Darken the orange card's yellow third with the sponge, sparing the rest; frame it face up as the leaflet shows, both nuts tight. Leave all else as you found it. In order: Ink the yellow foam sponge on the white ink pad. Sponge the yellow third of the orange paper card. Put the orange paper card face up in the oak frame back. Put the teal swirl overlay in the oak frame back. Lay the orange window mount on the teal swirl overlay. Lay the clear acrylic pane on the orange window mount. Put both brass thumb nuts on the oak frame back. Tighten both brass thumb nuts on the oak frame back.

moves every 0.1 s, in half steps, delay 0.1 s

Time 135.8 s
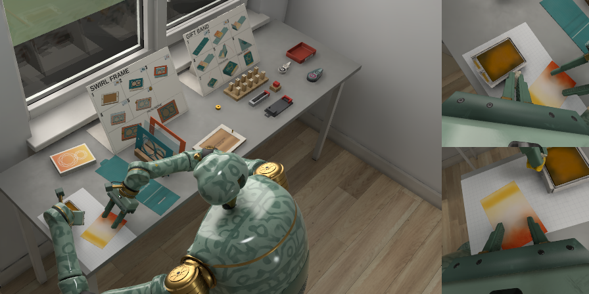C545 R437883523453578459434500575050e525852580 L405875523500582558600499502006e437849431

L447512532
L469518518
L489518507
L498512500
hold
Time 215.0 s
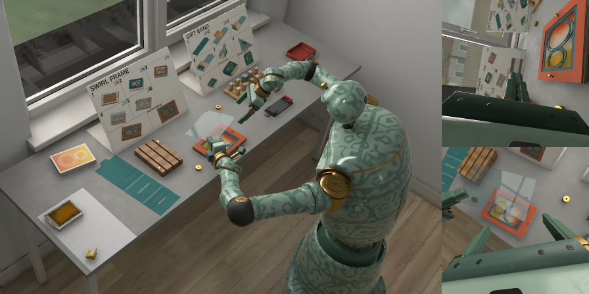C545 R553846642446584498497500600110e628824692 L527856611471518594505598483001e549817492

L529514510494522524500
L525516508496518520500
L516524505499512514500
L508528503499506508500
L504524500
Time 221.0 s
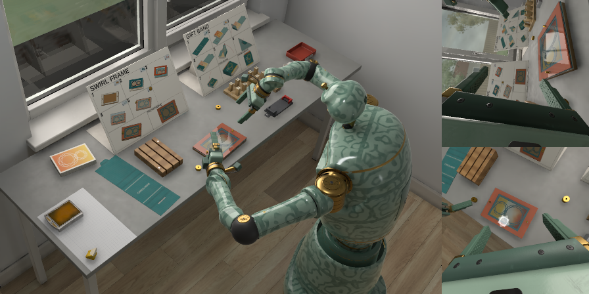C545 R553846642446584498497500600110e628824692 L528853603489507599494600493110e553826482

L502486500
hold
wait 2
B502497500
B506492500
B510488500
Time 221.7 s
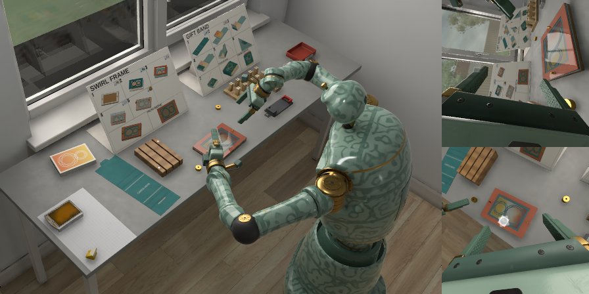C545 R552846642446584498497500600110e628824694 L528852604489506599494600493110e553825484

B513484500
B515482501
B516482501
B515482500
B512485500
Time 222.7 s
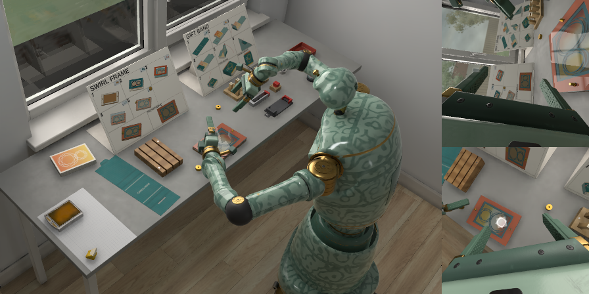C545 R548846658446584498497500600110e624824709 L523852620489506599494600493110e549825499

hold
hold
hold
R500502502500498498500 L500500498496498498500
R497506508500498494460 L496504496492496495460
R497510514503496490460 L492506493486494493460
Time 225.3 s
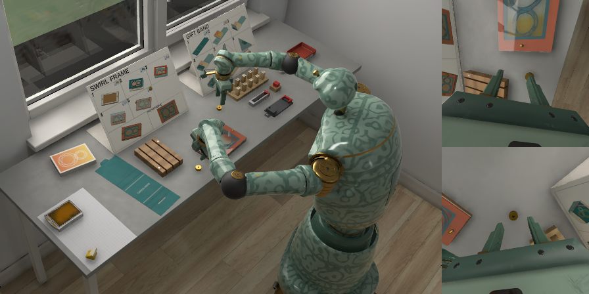C545 R536872690500600500467500594051e608820696 L516869601487595528561530427050e542808517

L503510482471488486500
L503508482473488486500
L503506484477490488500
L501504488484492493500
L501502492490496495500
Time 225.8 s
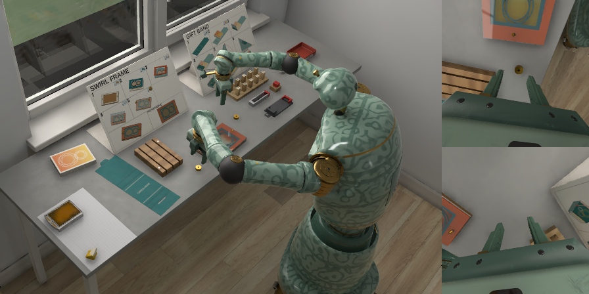C545 R536872690500600500467500594051e608820696 L516872597498600504572504430050e541805527

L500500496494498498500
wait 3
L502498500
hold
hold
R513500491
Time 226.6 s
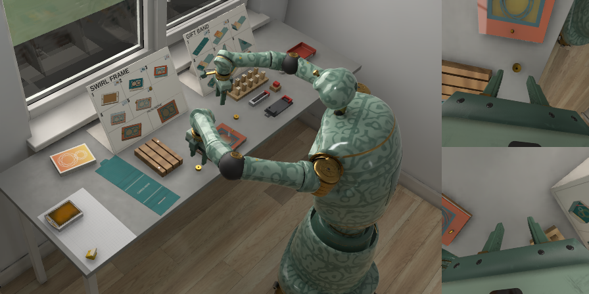C545 R536872690500600500467500594051e608820696 L516872596500600500573500432050e541804529

R525500482
R544502469
R559502456
R566502451
R564502453
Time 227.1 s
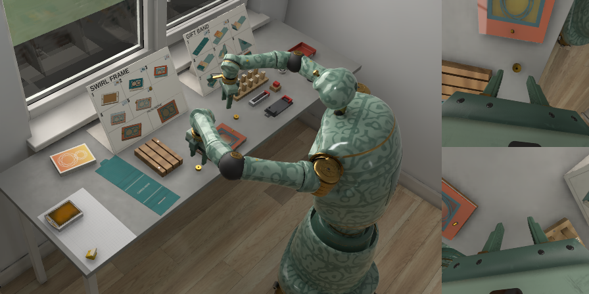C545 R546873683499600500467499594051e617822705 L516872596500600500573500432050e541804529

R551502464
R534502474
R517500487
hold
hold
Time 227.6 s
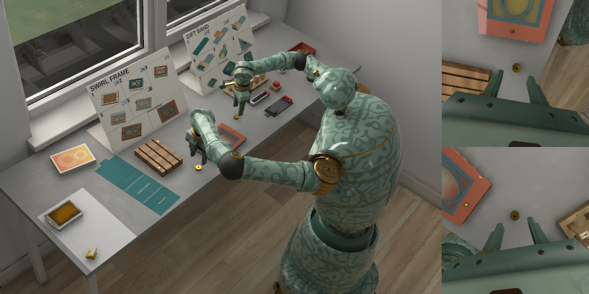C545 R556873676499600500467500594051e621823708 L516872596500600500573500432050e541804529

hold
hold
R500510498 L502514498
R498522498 L504530496
R496534498 L504544496
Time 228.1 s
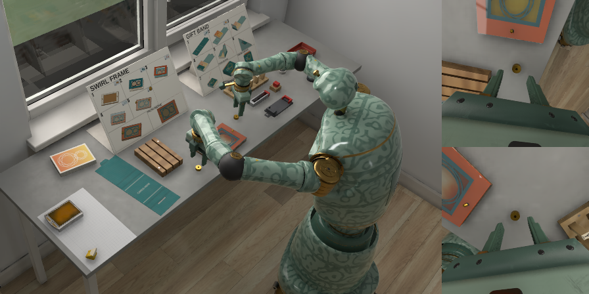C545 R556876676500600500467500594051e621824707 L516875596500600500573500432050e541806528

R498538498 L504550496
R500536498 L502542496
R500526498 L502528498
R502514500 L502514500
hold
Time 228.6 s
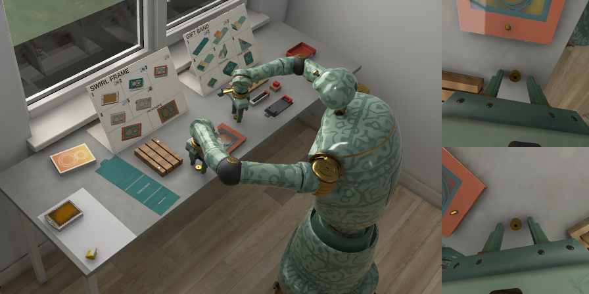C545 R555884675500600500467500594051e621829707 L517885595500600500573500431050e540811529

hold
R500498498500500500461 L500498498500500500462
hold
hold
L502498500
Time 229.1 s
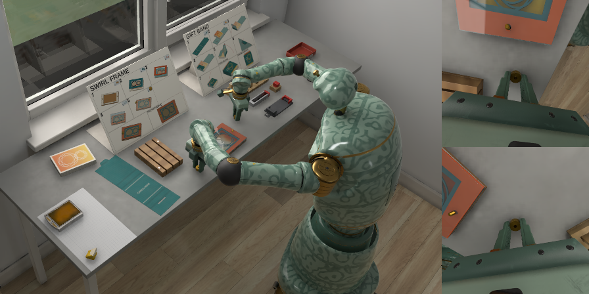C545 R555884675500600500467500594021e620829707 L517885595500600500573500431022e540811529

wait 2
R502492500 L502492500
R502470500e500490500 L502468500
R500446500e498478500 L502446500
R502440498 L502442498
R502452498 L500452498
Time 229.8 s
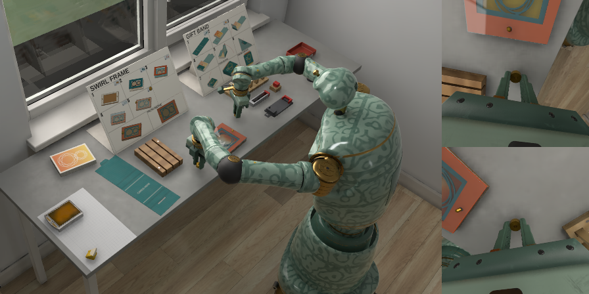C545 R555876676500600500467500594021e620824707 L517877596500600500573500431022e541806528

R500472500 L500470500
hold
hold
hold
hold
R500496494500502500500 L502498500500496500500
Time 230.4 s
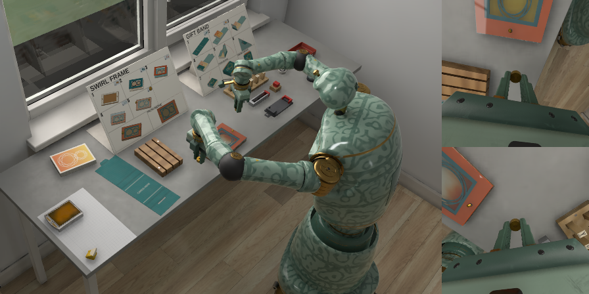C545 R555872675500600500467500594021e620822707 L517873595500600500573500432022e541804528

R499496486500504500500 L502498502500490500500
R496494472500508500500 L504498504500482500500
R493494459500510500500 L505496508500474500500
R492492449500512500500 L505496510500468500500
R490492443500512500500 L505496510500466500500
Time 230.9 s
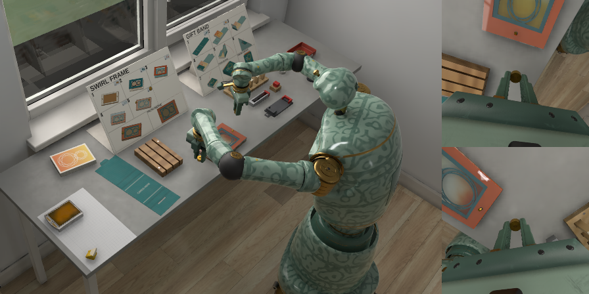C545 R554871667500600500474500597021e616822703 L517872597500600500585500447022e541805529

R489492439500512502500 L505496510500464500500
R489490439500512502500 L505496508500462500500
R490492445500512500500 L505496508500462500500
R492492453500510500500 L505496510502464500500
R495494465500506500500 L505496512502464500500
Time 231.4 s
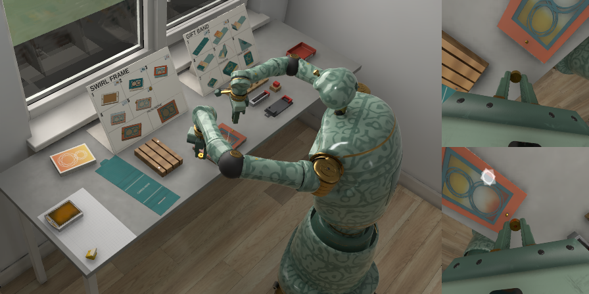C545 R551869652500600500485500599021e608822696 L518872600500600500598500479022e541806531

R498496478500504500500 L505496510500462500500
L505496510500462500500
L505496510500464500500
L507496511500464500500
L507496511500464500500
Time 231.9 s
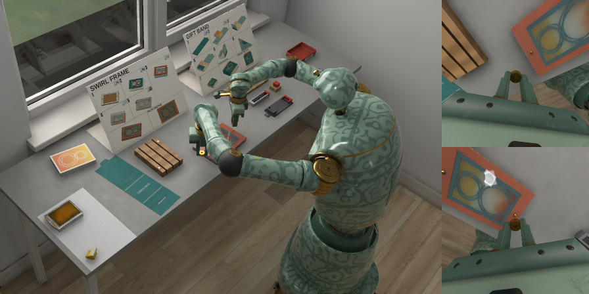C545 R551869649500600500487500599021e607822694 L519871603500600500599500515022e541806534

L505496510500464500500
L505496510500462500500
L505496510500462500500
L505496510500464500500
L505496510500464500500
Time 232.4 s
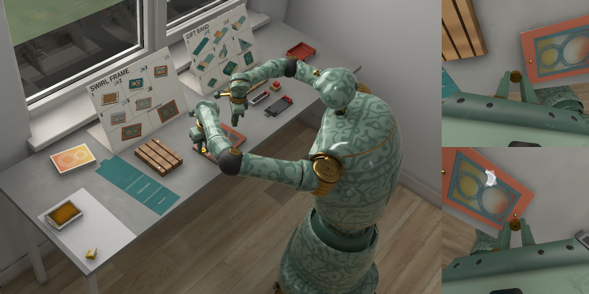C545 R551869649500600500487500599021e607822694 L520870606500600500588500548022e541807536

L505496510500464500500
L505496510500464500500
L505496510500464500500
L505496510500462500500
L505496510500462500500
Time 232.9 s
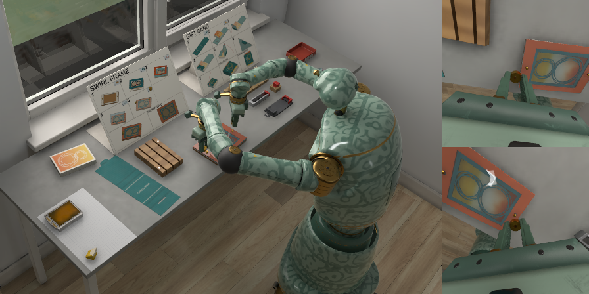C545 R551869649500600500487500599021e607822694 L521870609500600500565500576022e540808539

L505496510500464500500
L505496510500464500500
L505496512500464500500
L505496512500464500500
L505496510500462500500
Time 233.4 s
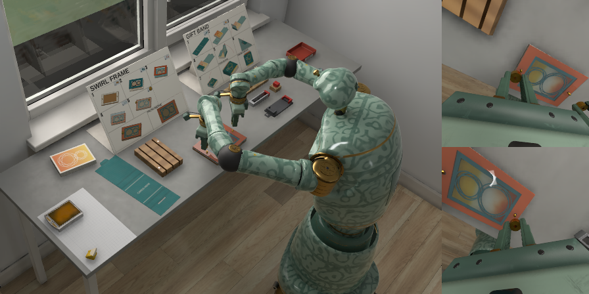C545 R551869649500600500487500599021e607822694 L522869613500600500536500593022e541809542

L505496508500464500500
L505496508500468500500
L505496508500472500500
L504496506500478500500
L504498502500486500500
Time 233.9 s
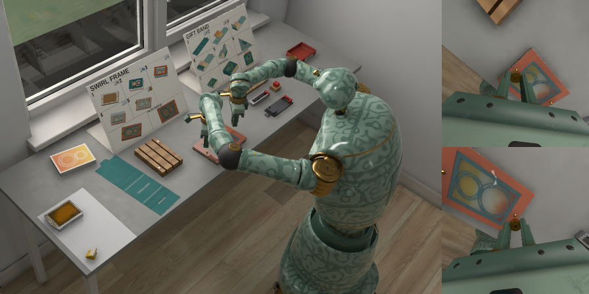C545 R551869649500600500487500599021e607822694 L523869615500600500507500600022e541810544

L502498500
hold
hold
L502498500
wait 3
R500510498 L504512500
R500522498 L508528501
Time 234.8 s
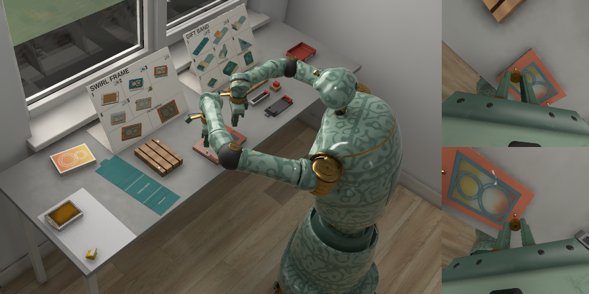C545 R551869649500600500487500599021e607823694 L524869615500600500505500600022e541810544

R500530498 L510538499500498500500
R500532498 L508536499
R502526498 L506528498
R500516500 L502518500
L502508500
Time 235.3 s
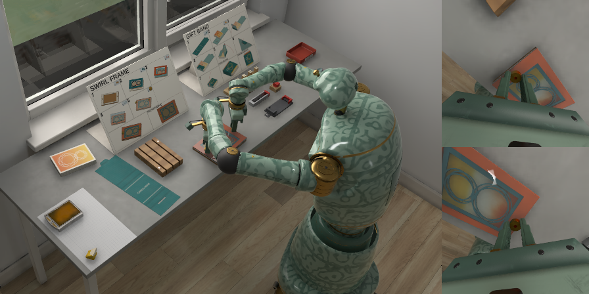C545 R550877649500600500487500599021e607827694 L525878615500600500504500600022e540815544

R502502498
hold
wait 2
L500500498
R500500500 L500502498
R500502500
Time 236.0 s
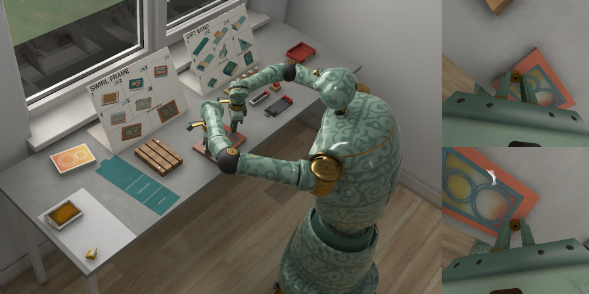C545 R550877649500600500487500599021e607828694 L525879615500600500504500600022e540816544

R502504500 L502502500
L502504500
R502502500500506500500 L502504500500504500500
R500502498500544500500 L500504500500520500500
R500504498500584500500 L500504498500538500500
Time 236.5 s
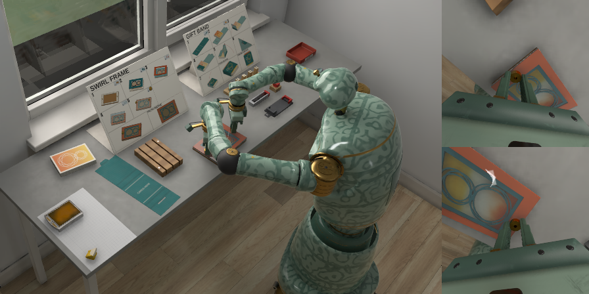C545 R550879649500600500493500600021e607829693 L525879615500600500507500600022e540816544

R500504498500602500500 L500504498500548500500
R500504498500606500500 L500504498500548500500
R500504498500606500500 L500502498500548502500
R500502498500606500500 L500504498500548500500
R500502498500606500500 L500504498500548500500
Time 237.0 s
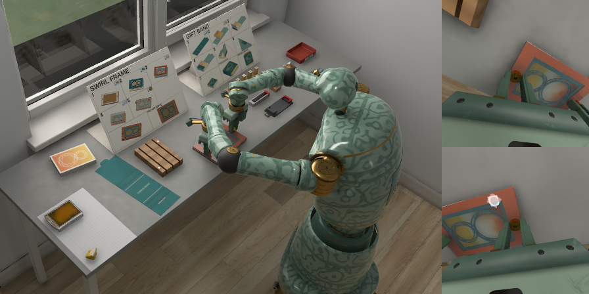C545 R550879649500600500578500563021e607835692 L525880615500600500548500588022e540814544

R500502498500606500500 L500504498500550500500
R500502498500606500500 L500502498500550500500
R500502498500606500500 L500502498500548500500
R500502500502606500500 L500504498500548500500
R500502500502606500500 L500504498500548500500
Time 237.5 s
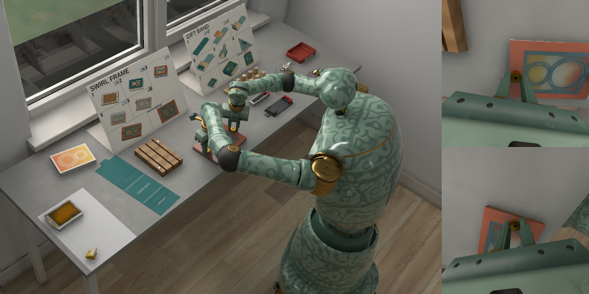C545 R550879649500600500595500469021e608842689 L525880615500600500582500558022e541812544

R500502500500606500500 L500504498500548500500
R500502500500606500500 L500502498500550500500
R500502500500606500500 L498504498500550500500
R500502500500600500500 L498504500500546500500
R500502500500562500500 L500504500500528500500
